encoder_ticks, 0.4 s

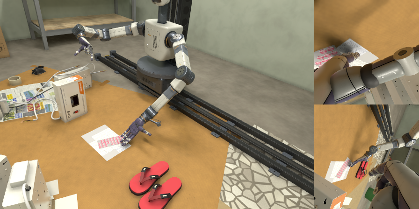R joints 69 40 -52 79 113 -76 -134, 641 -133 389, 63 55 -55, -75 63 -23, 72, tips 15 -12 123, 15 105 124, 6 44 74, -10 40 66, -22 39 59. L joints 62 56 -114 73 -46 -36 -24, 659 470 116, 95 16 26, -28 8 96, 96, tips 123 -4 33, 24 -136 105, 6 -152 104, -18 -145 97, -39 -123 85. Torso joints 17. Base. Camera 1152 1301 962, -55 -63 -55, -78 62 7
2830,2505,1459,2947,3336,1180,528,72,15,-12,123,15,105,124,6,44,74,-10,40,66,-22,39,59,2748,2681,754,2878,1520,1642,1780,96,123,-4,33,24,-136,105,6,-152,104,-18,-145,97,-39,-123,85,17,0,0,2048

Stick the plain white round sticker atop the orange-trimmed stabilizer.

2830,2505,1459,2947,3336,1180,528,72,15,-13,123,15,105,124,6,44,74,-10,40,66,-21,39,59,2774,2734,741,2973,1584,1616,1685,96,123,-4,33,24,-137,104,5,-153,102,-18,-145,97,-39,-123,85,17,0,0,2048
